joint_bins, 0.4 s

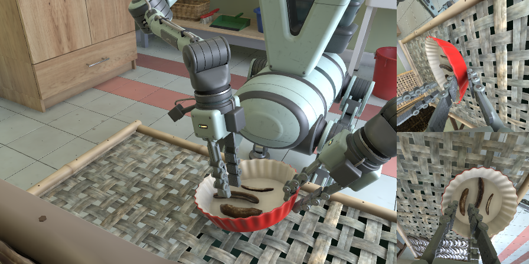R joints 60 14 -71 74 67 -81 -30, 591 46 479, 0 23 -97, -100 10 2, 26. L joints 45 50 -61 89 91 -66 26, 543 164 457, 0 -53 -85, 0 85 -53, 21. Torso joints 123. Camera 1060 247 896, -74 -43 -52, -51 86 2

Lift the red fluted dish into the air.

128 128 128 128 128 128 128 57 132 120 129 114 129 125 122 1 128
